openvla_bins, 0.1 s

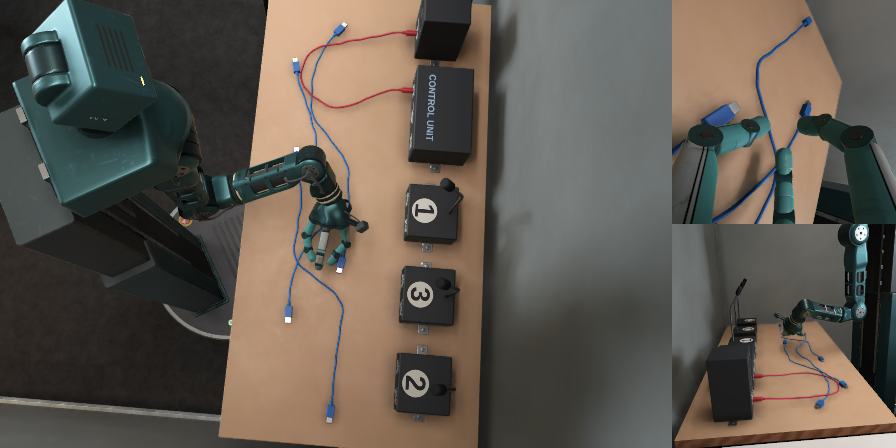R -35 84 1438, -19 92 34, -90 -3 -43, 33, tips 0 -25 152, 21 12 153, -21 12 152. Base. Camera 1487, 0 -21 -98

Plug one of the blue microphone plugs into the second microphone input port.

128 129 128 128 128 128 57 128 128 128 128 128 128 128 128 128 122 128 119
